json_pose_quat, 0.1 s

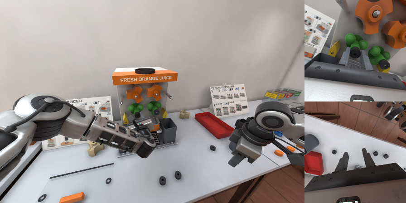R 357 -337 191, 15 1 -99, -64 77 -9, 42. L 602 27 241, 99 17 0, 17 -96 23, 31. Base. Camera 131 -9 541, 90 -8 -42, -9 -100 0
{"right": {"position": [0.357, -0.337, 0.191], "rotation": [0.073, -0.341, 0.937, -0.022], "gripper": 0.042}, "left": {"position": [0.602, 0.027, 0.241], "rotation": [0.020, 0.694, 0.140, 0.706], "gripper": 0.031}, "base": [0.000, 0.000, 0.000]}

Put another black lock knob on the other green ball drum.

{"right": {"position": [0.357, -0.336, 0.191]}, "left": {"position": [0.604, 0.027, 0.242], "rotation": [-0.148, 0.707, -0.028, 0.691], "gripper": 0.000}}
